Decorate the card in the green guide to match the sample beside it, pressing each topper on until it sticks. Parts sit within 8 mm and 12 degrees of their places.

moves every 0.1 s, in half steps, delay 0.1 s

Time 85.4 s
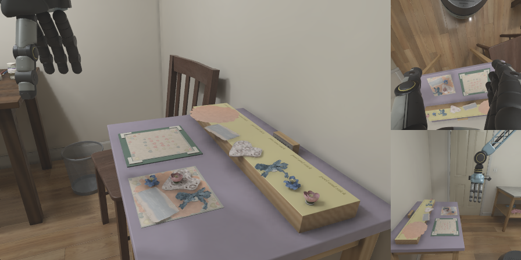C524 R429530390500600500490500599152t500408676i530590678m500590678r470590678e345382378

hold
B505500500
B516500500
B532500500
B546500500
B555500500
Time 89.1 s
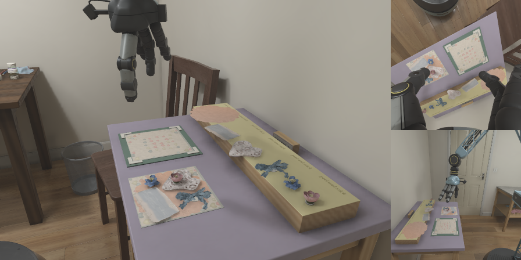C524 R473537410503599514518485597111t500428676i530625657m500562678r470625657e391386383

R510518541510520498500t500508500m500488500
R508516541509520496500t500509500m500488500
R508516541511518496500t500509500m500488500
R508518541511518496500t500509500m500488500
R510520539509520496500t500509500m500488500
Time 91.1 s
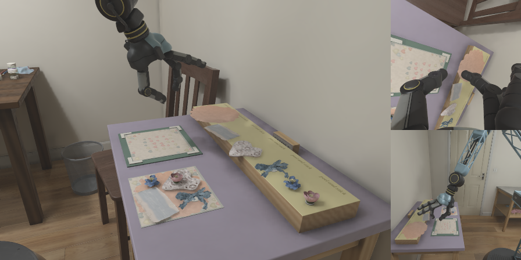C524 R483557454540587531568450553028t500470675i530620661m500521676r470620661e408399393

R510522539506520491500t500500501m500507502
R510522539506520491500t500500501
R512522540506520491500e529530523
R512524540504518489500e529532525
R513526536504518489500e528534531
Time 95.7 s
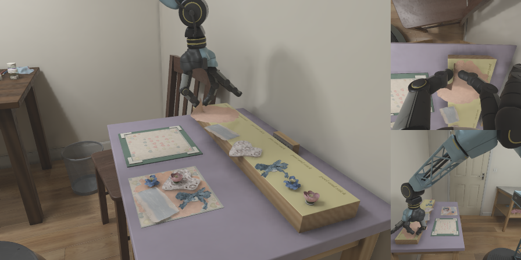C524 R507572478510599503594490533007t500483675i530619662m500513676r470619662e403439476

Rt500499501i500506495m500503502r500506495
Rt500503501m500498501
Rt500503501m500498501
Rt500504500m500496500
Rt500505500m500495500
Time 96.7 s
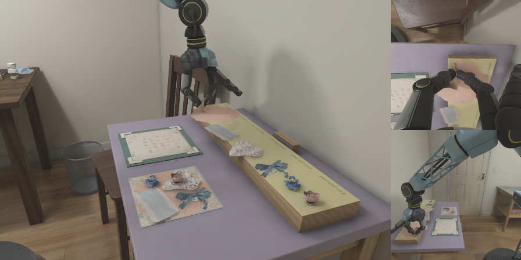C524 R507572478510599503594490533000t500488676i530623658m500509678r470623658e403439475

R500478492502500498500
R500464490503500493500t500507497i500492506r500492506e485470495
R497452486504500489500i500492506m500490496r500492506e474456493
R493448483504500487500i500492506r500492506e469444488
R492440479506500480500i500492505r500492505e465428478
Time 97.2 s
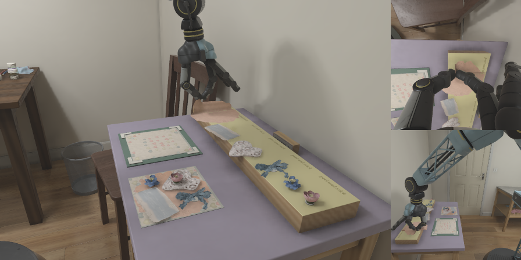C524 R507564475517598506593482533000t500489676i530611668m500508677r470611668e399430473

R487434476508500476500i500496503r500496503
R484438479509498474500
R480444479509498474500i500498501r500498501
R477452478510500476500t500507497i500500499r500500499
R477464478508502480500
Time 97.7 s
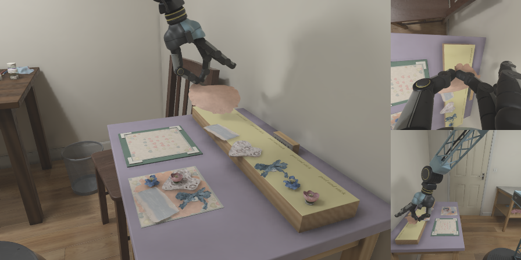C524 R503548469539591514586459531000t500489676i530603674m500508678r470603674e390407460

R485478485504500487500
hold
hold
R500502502
hold
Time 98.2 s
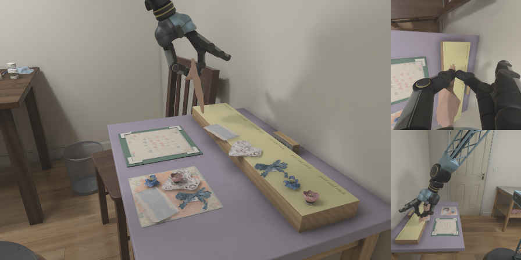C524 R501545467544589515583454530000t500489676i530602674m500508678r470602674e389402453

hold
hold
R490502490503498495500e507482464
R477500478504494491500e512466426
R474498472504492491500e514464416
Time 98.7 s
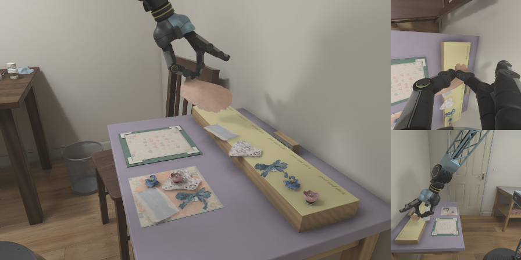C524 R499545465546587518581450531000t500489676i530602674m500508678r470602674e390399446

R477498478503494493500e514474426
R479502484502496498500e510482445
R479502484502496498500e502488469
R480502481501496496500e496492491
R480504483501496496500e489496508
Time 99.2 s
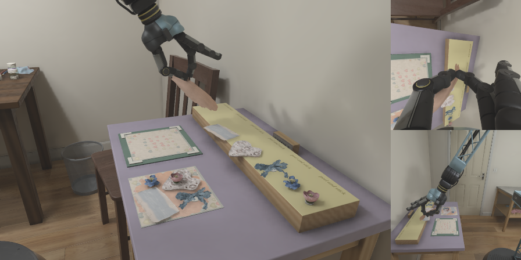C524 R494545460549584521578446533000t500489676i530602674m500508678r470602674e391394435

R482502483503494495500e485498519
R475502476503494493500e479500530
R460504463504492491500e473500540
R446506451506490489500
R438508441508488486500
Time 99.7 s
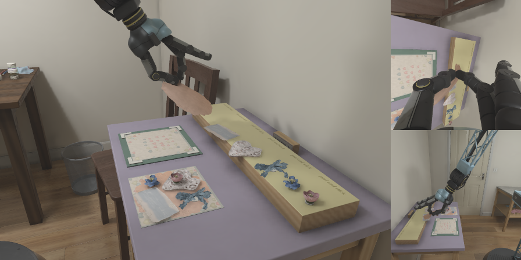C524 R485546452553580527571440536000t500489676i530602674m500508678r470602674e386394443

R434510433509486484500
R432516432509486484500
R430520434509486486500
R441528446510488488500e549532492
R456536460508490490500e560542494
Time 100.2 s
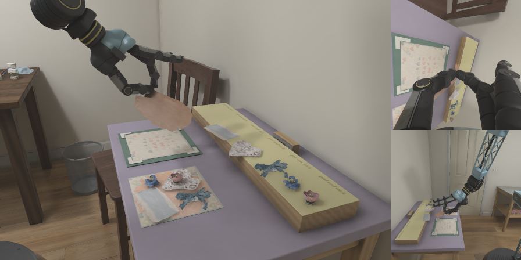C524 R468550436560569540557428539000t500489676i530602674m500508678r470602674e391398445

R474544481505494493500
R485548499503496495500
R491550508504498497500
R493552507504500497500
R490552512
